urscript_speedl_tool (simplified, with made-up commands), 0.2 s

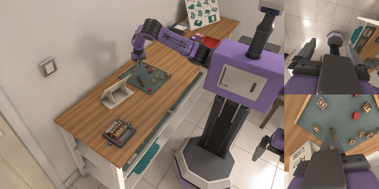R -25 923 1208, 0 100 -1, 96 0 29, 18. L 380 563 278, 0 100 0, -82 0 57, 94. Base. Camera 1033, 0 71 71, 100 0 0

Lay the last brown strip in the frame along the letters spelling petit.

right: speedl(in_tool([-0.002, 0.002, 0.121, 0.00, 0.00, 0.00]), a=5)
right: rq_move(205)
left: speedl(in_tool([0.000, 0.000, 0.000, 0.00, 0.00, 0.00]), a=5)
left: rq_move(0)
set_base([0.000, 0.000, 0.00])
